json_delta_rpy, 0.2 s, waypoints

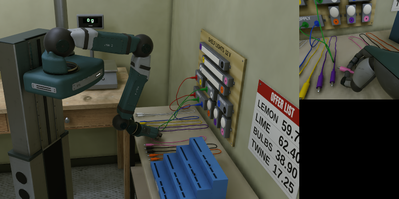R 307 353 -1, -9 70 -71, 99 12 0, 3, tips 18 31 107, 19 52 108, 6 45 63. Base. Camera 879 -1002 854, -37 83 -41, 91 41 2

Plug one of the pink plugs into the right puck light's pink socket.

{"arm": {"position": {"x": 0.6, "y": -0.3, "z": -0.9}, "rotation": {"roll": -0.2, "pitch": -0.2, "yaw": 0.1}, "grip": 0.00, "thumb": {"thumb_x": 0.0, "thumb_y": 5.0, "thumb_z": -3.0}, "index": {"index_x": 2.0, "index_y": -9.0, "index_z": -6.0}, "middle": {"middle_x": 0.0, "middle_y": 0.1, "middle_z": 0.0}}, "base": {"forward": 0.2, "left": 0.0, "turn_left": 0.0}}
